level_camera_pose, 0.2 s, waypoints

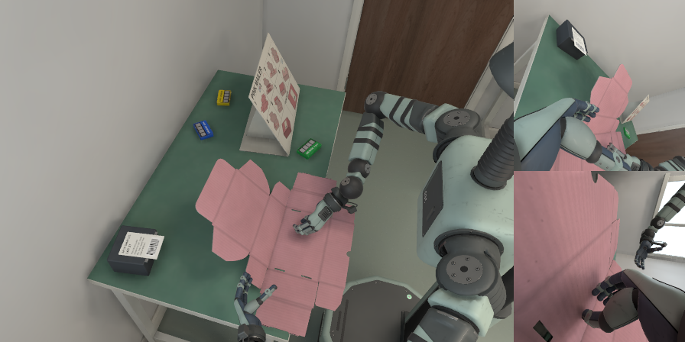R 144 1033 653, -65 73 24, -39 -4 -92, 25, tips 13 20 104, 18 57 106, 3 59 105, -10 59 103. L 4 899 402, 51 -20 84, 69 -49 -54, 81, tips 13 11 103, 17 -89 104, 4 -89 105, -10 -90 102. Base. Camera 1830, 0 76 65, 100 0 0
R536758413435573524461496408025t500500500i500500500m500500500r500500500 L501725350551480584569451446081t500500500i500500500m500500500r500500500 B500500500

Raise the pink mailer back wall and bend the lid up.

R536761414437574525461498408034i506517501 L501725350551480584569452446081m500499500
